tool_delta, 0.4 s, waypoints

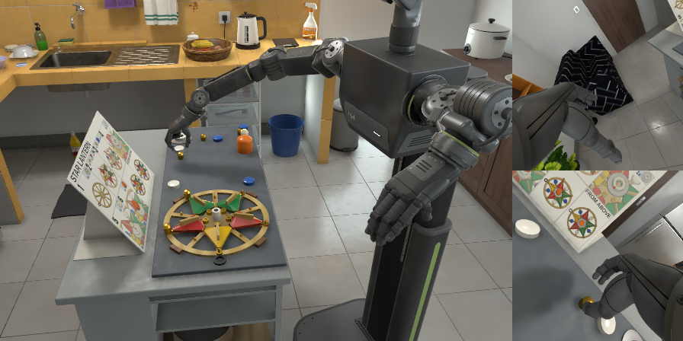R -287 754 1408, 0 100 -1, -96 0 -29, 39, tips 12 13 104, 20 65 105, 5 65 105, -8 34 56, -18 33 50. L 213 403 507, 0 100 0, 93 0 36, 81, tips 13 10 103, 18 -89 104, 3 -90 105, -11 -90 102, -24 -88 86. Base. Camera 830, 0 52 85, 100 0 0

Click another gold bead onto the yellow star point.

R481498515500499501501t500500500i500500500m500500500l500500500 L500500500t500500500 B500500500
